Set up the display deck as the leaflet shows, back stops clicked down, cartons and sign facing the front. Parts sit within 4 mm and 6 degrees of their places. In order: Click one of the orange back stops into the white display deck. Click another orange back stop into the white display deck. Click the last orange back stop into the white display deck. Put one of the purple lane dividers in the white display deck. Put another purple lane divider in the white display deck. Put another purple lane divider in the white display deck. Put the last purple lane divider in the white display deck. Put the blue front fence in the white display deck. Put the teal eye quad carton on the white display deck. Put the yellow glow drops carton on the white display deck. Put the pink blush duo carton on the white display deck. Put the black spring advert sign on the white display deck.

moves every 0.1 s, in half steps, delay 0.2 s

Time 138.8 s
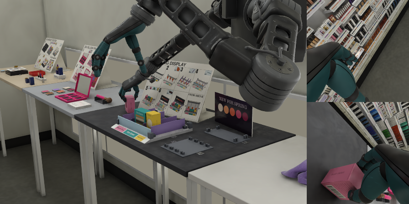C515 R457634791491591541403500477036t515520624i524571625m506571625r490540561e541542729 L473546511500600500600500508096t515512623i521394624m504394625r488393622e554546460

hold
hold
Rr500501498
hold
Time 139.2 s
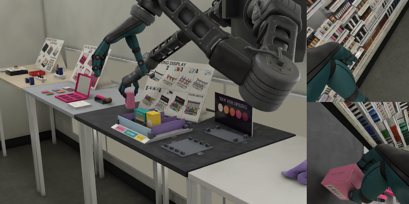C515 R457629791490591541403500477036t515520624i524571625m506571625r490541558e544538731 L473546511500600500600500508096t515512623i521394624m504394625r488393622e554546460

R498500501e502510499
Re506514498
hold
Re508514499
Re510518498
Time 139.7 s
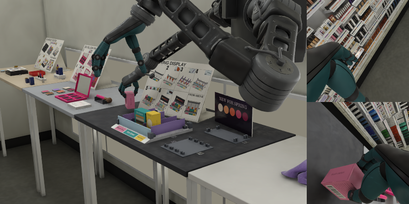C515 R457629791490591541403500477036t515520624i524571625m506571625r490542556e544539731 L473546511500600500600500508096t515512623i521394624m504394625r488393622e554546460

Re510520498
Re509518496
R499500498e509520496
Re507520497
